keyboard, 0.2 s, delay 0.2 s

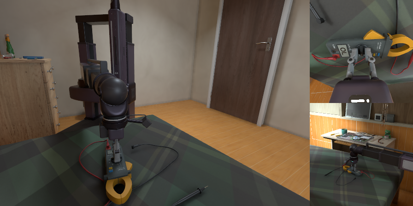R -108 282 398, -1 100 -1, 33 -1 -94, 17. Camera 330, 1 28 96, 100 -3 0

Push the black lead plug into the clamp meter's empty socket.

> r11
